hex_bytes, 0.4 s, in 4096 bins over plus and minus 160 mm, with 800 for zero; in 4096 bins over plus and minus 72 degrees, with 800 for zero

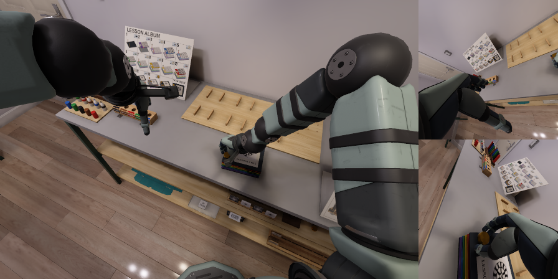R 69 585 403, 1 100 -2, -49 2 87, 29, tips 13 18 105, 20 60 106, 5 59 105, -9 33 54. L -148 306 323, 0 100 0, 21 0 -98, 81, tips 13 10 103, 18 -89 104, 3 -89 105, -11 -90 102. Base. Camera 1458, 0 77 63, 100 0 0

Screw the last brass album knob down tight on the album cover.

8168168027F97FF332A3780080080080080080080080C7FD80080480E805800800800800800000800800800800800800800800800800800800800800800
